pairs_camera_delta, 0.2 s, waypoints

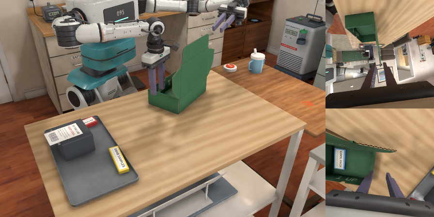R -21 -81 1201, 3 84 54, -56 46 -69, 47. L 250 -361 1307, -55 66 -51, 82 32 -48, 26. Base. Camera 695, -1 -84 -54

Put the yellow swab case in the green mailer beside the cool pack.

R: position x=-38 y=+28 z=-43 rotation rx=-0.2 ry=+1.0 rz=+1.2 | L: position x=+0 y=+0 z=+0 rotation rx=+0.1 ry=+0.0 rz=+0.0
